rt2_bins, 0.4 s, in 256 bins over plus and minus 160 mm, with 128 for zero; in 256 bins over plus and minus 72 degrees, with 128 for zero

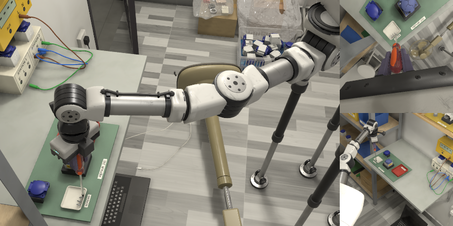R 953 110 213, 10 -1 -99, -81 -58 -8, 22. Base. Camera 883 662 1066, -18 -59 -79, -96 29 0

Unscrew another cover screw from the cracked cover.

0 125 130 138 128 129 128 255 128 128 128
